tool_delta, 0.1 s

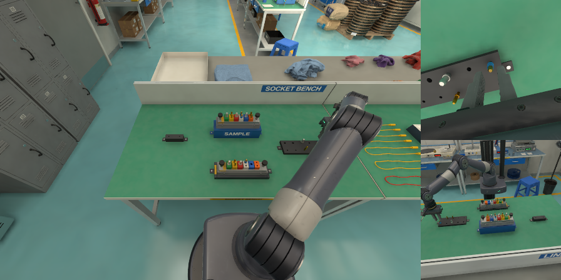R 589 640 531, 0 100 0, 100 0 0, 22. Base. Head 0 52. Camera 713, 0 78 62, 100 0 0

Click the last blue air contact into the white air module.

R500499499500500500500 B500500500
